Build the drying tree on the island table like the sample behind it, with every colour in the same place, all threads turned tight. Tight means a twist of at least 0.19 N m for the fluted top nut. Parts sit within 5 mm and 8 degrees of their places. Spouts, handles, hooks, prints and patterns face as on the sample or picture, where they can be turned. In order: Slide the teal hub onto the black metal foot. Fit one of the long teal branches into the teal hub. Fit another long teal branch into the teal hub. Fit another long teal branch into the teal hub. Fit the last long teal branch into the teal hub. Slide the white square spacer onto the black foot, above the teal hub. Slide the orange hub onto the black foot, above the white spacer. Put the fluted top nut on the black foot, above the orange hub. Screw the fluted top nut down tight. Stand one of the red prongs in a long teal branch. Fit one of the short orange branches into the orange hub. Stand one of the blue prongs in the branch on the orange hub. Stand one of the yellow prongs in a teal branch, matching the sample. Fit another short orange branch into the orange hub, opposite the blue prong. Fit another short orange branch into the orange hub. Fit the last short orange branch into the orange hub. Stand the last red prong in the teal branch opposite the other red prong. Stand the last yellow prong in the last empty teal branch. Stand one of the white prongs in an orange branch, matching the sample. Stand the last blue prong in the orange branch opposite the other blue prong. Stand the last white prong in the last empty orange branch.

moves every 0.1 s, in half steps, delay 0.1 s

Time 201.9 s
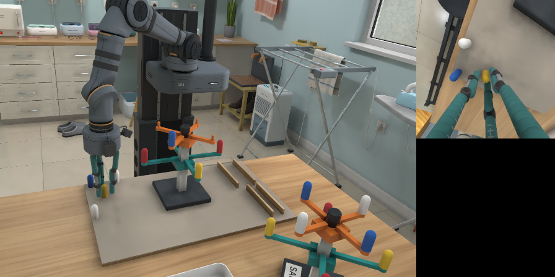C525 R437651467500600499600500508029e451525491

hold
hold
hold
hold
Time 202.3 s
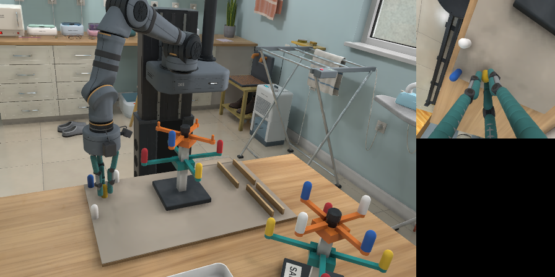C525 R437651467500600499600500508018e451525491

hold
hold
R500490500
R500470500
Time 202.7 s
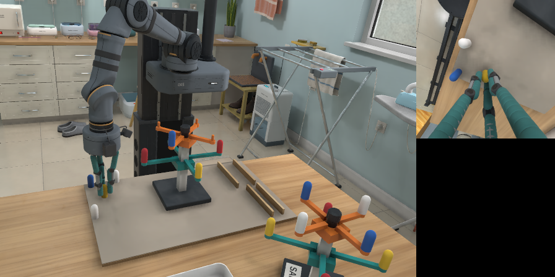C525 R437651467500600499600500508017e451525491

R504444510
R513420526
R526412545
R535420560
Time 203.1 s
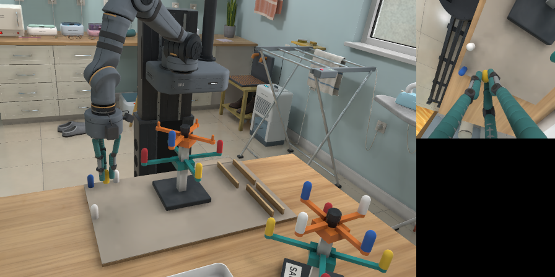C525 R439637471500600498600501508017e454515496

R543432572
R547442579
R553448582
R558450580501500499500
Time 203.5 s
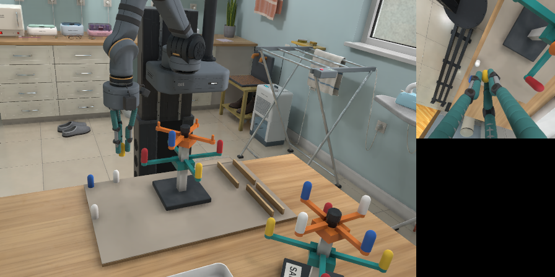C525 R450621489499600498600501508017e467496515

R570456571e578462574
R582462563e594474571
R592468551e597482565
R598476537e595488557
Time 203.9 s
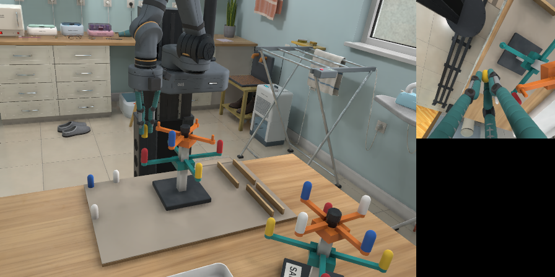C525 R467612503500600497600501508017e486489531

R587486525e577494543
R565496516e550498527
R538502508
R514502503
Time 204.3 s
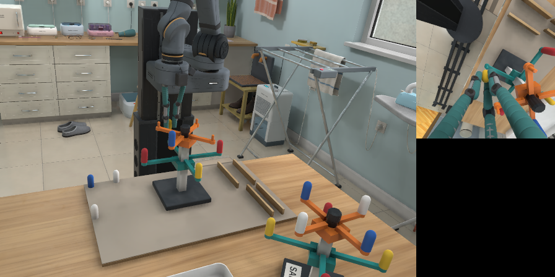C525 R481610507499600498600501508017e497488537

hold
hold
R500514500496500498500
R500526500493500498500e492514491
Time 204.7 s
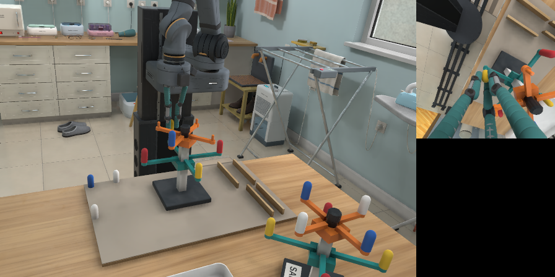C525 R482611507500600498600500508017e498489538

R499524501493500498500e493514496
R500518503494500497500e492508500
R503518503492500497500e492512500
R500522503489498494500
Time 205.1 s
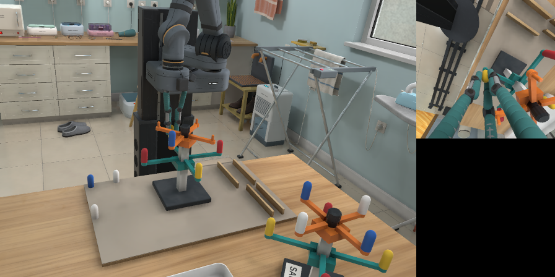C525 R482617508503600492600498508017e495491537

R500524500
R502526496496500498500
R503524494
R503520494e499518499
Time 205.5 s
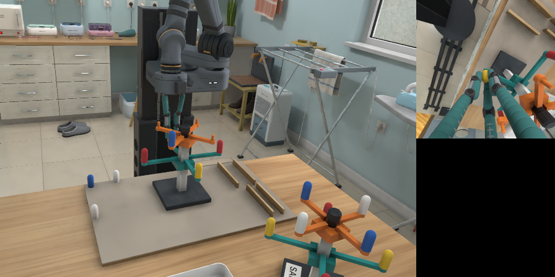C525 R481621508504599488600497509017e492494536

R507508493507500502500e506508486
R507496490513500505500
R506490489515500505500
R506488489515500505500
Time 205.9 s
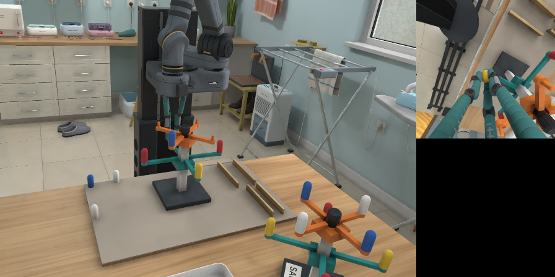C525 R482620508502600495600499508017e494494534

R506488489514498506500e520506489
R505488490511498506500
R503496494503500503500
R500502497494500500500
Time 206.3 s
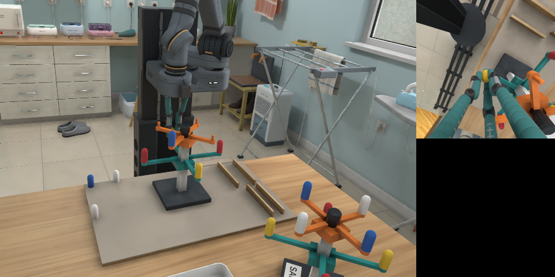C525 R482617507498600505600502508017e497494531

R499504499
hold
hold
hold
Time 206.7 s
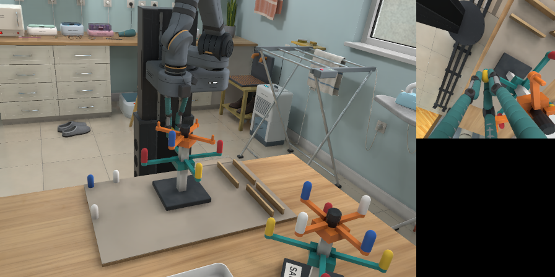C525 R482618507498600503600502509017e497494532

R500508500487500493500
R500516503478500488500
R497518500478498491500e483510532
R497518500486498494500e491520531
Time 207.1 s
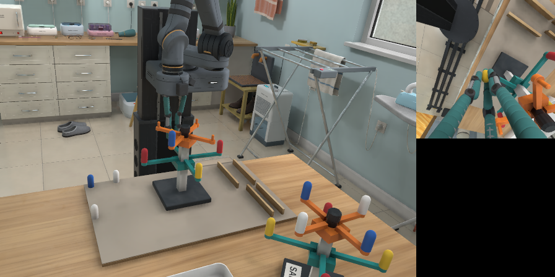C525 R482620508505599490600496509017e494494537

R500518497493500498500
R504518496
R507508493508500503500
R506496492515500505500
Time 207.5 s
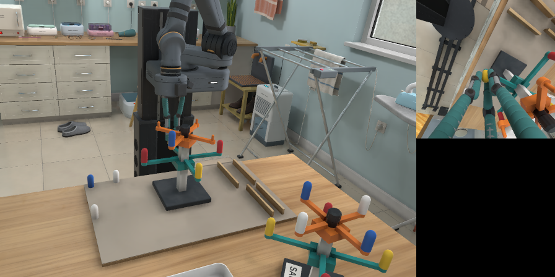C525 R482621508504599489600497509017e494495537

R506490489518500505500e515496475
R506486489517500506500
R507486490515498508500
R505486490513500507500
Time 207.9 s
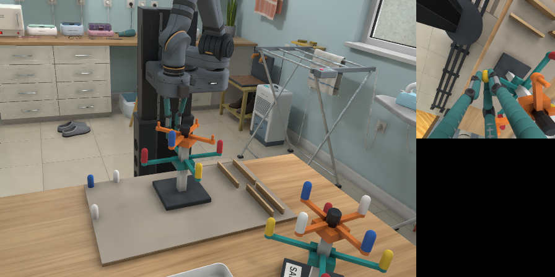C525 R482618507499600503600501509017e497495532

R500494494503500503500
R499502499496500498500
R499504499494500497500
hold
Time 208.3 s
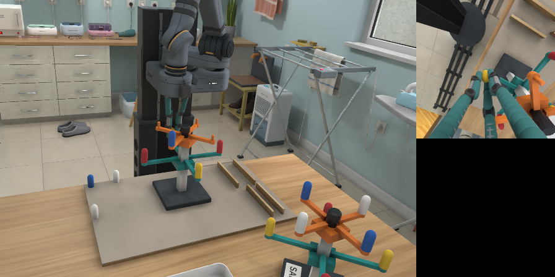C525 R482618507499600504600501509017e498495532

R500500497
hold
R500500497499500501512
hold
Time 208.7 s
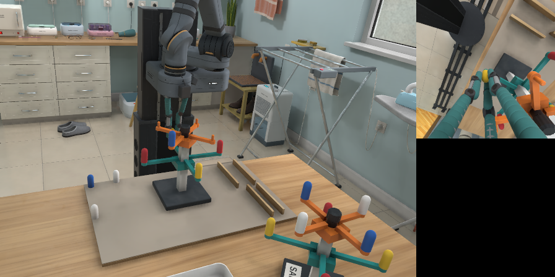C525 R482618507498600503600501509018e498495533

hold
R500500500
R499496501
R500480500
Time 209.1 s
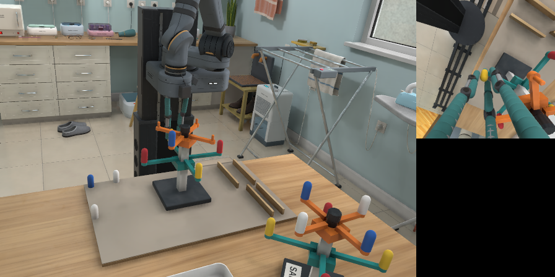C525 R482617506498600503600502509030e498494533

R500462500
R487450495
R472452488
R443476474499498499500
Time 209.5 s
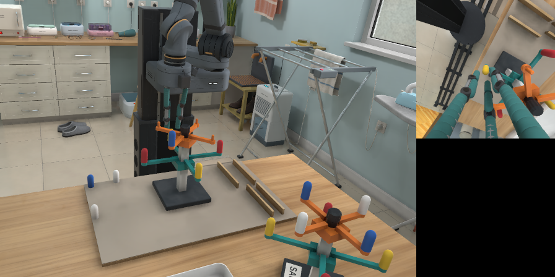C525 R480609506498600502600502509030e500491537

R415502465
R402522460499498499500
R404536459499498499500
R411548463497496500500
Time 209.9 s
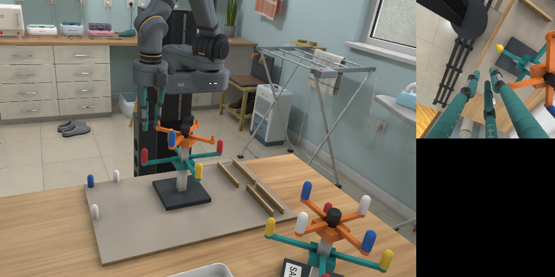C525 R462610498499600502599501511030e489493531

R418558465
R432568471497498500500
R446576477497498500500
R462582483496498501500
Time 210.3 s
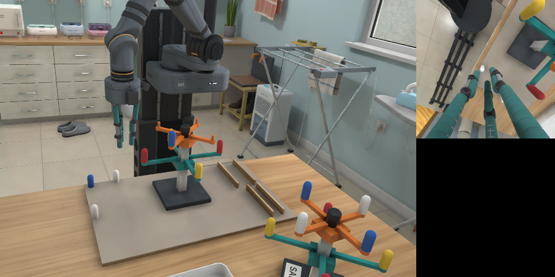C525 R444626491501600501599499513030e469506516

R478582488496498501500
R489568494
R497550497
R500526500499498501500
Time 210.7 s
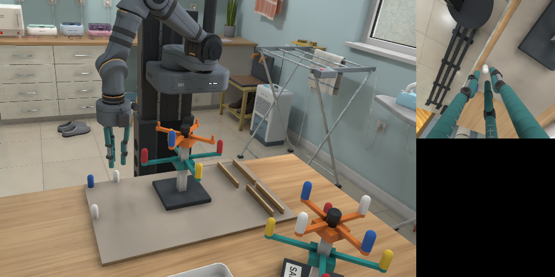C525 R441641489500600500599500514030e461516510

R501508501
hold
hold
R499520499499502501500
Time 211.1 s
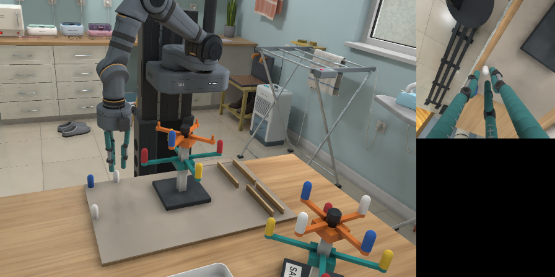C525 R441642489500600500599500515030e461517510

R499538499
R500542500
R500536500
R500522500
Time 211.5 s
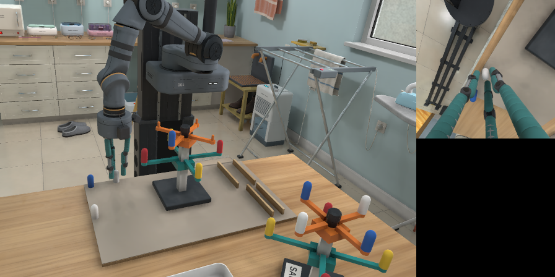C525 R441649489500600499599500514030e459522508

R500508500
hold
R500500500500500500479
hold
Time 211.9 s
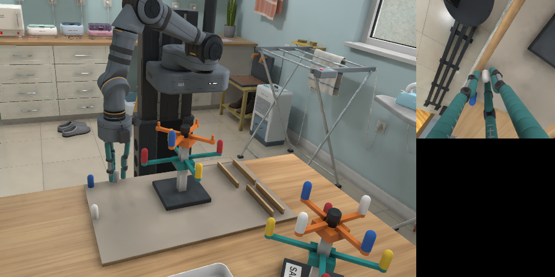C525 R441651489500600499599501514029e458524507

hold
hold
hold
hold
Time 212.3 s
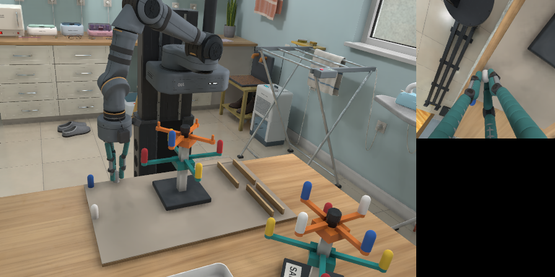C525 R441651489500600499599501514018e458524507

hold
hold
R500496500
R500480500e514488512
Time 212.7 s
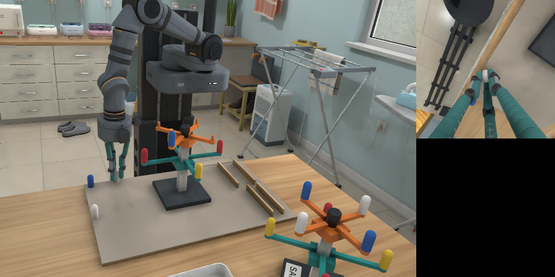C525 R441651489500600499599501514017e458524507

R503460500
R506432497
R510412496
R517402486
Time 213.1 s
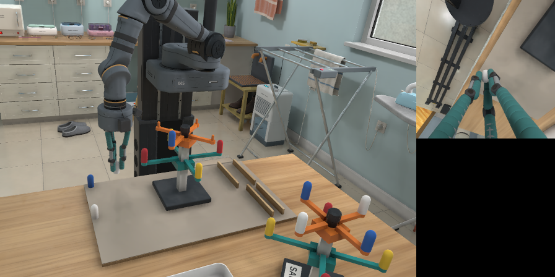C525 R442637488499600499599501514017e464513512

R526402481
R535404476
R542408472
R548414469
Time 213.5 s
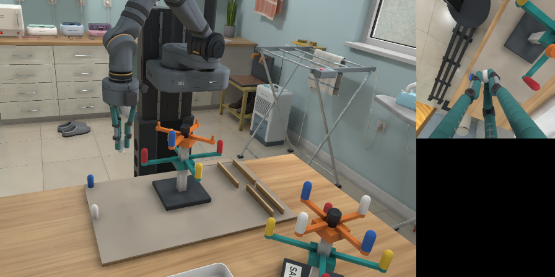C525 R449616484499600499599501514017e475501517

R553416469500498500500
R561420478e556472530
R568422494e557478537
R572434518501498499500e557474548
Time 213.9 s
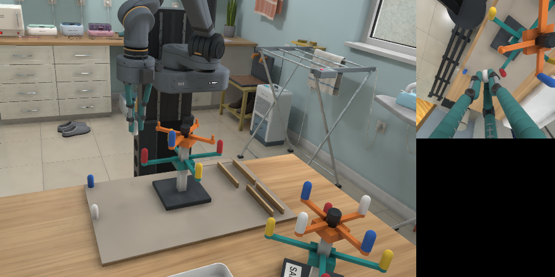C525 R460600479499600498599502515017e485495522

R570450536
R555472538
R536488529
R518498513
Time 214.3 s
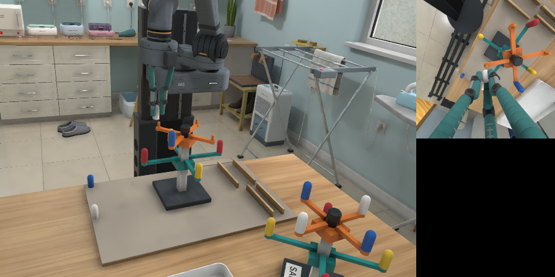C525 R474591487499600498599501516017e497490534

hold
hold
hold
R499510501499500501500
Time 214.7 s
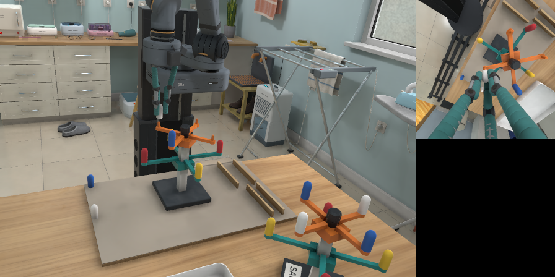C525 R474591487499600499599501516017e497490534

R497520500
R499520499499500501500
R497516500499500499500
R496514501497500491500
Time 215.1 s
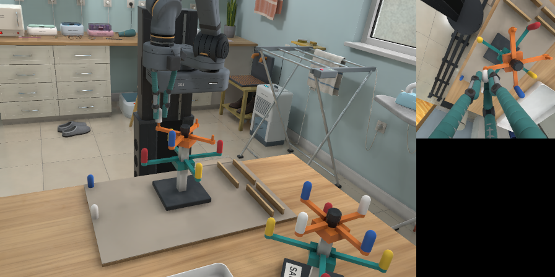C525 R474595487499600498599502516017e497490534

R494514503495500486500
R493518501495500486500
R494520503495500489500
R497522500
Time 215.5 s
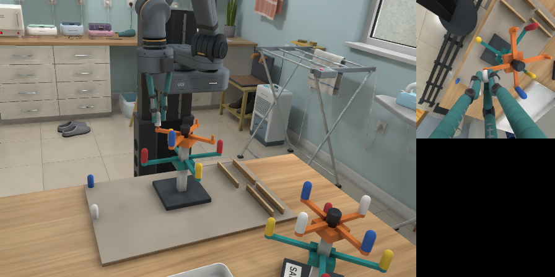C525 R473598487508600495598493516017e493491532

R500522500
R501520499
R501516499501500501500
R504506499504500507500
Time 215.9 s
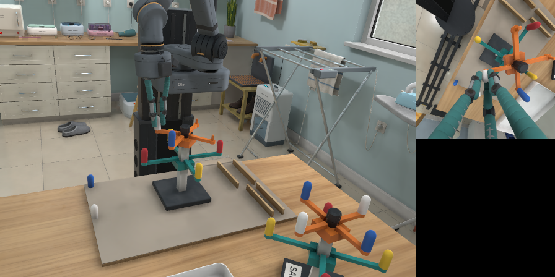C525 R473601487510599494598491516017e491492531

R506496497508500517500
R507490496509500521500
R507488496507500519500
R504492499502500511500
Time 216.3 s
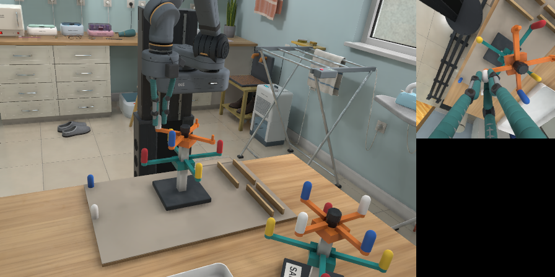C525 R474599487498600499599502515017e495491531

hold
hold
R499500499500500497512
hold
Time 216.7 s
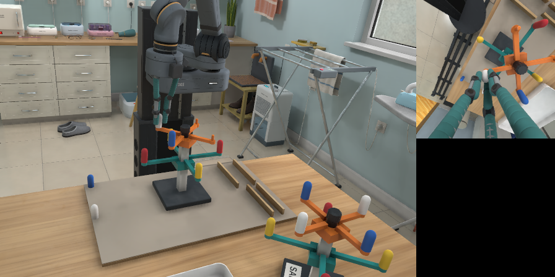C525 R474598487495600500599505515019e497491531

hold
hold
R501498501
R500480503
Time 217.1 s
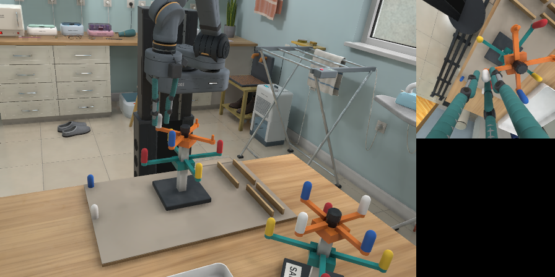C525 R474598487496600500599504515029e497491531

R499460501
R490448498500502500500
R476448495500506500500
R442472491500512500500
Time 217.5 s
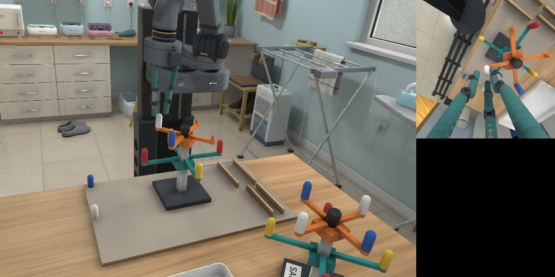C525 R472588487495600499599505513029e497489535

R414500488501514499500
R400526484500516497500
R399540483499516499500
R403550487499516499500
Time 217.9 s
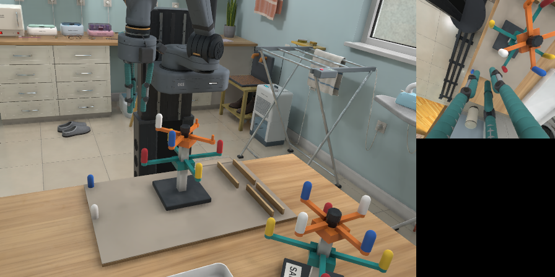C525 R452592483497600500600503502029e484492527

R410558489499516499500
R417570488497516500500
R425578488499516501500
R439582491499516501500
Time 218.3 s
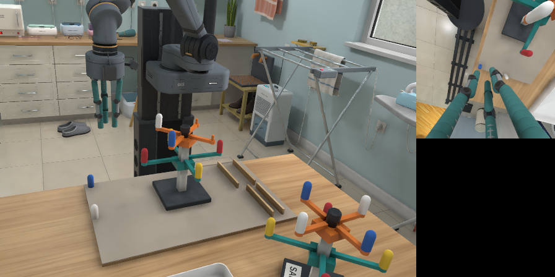C525 R433607481498600501599502490029e468501517

R454584492497516500500
R465586495497514500500
R475586496499512501500
R483588497499514501500e470560476
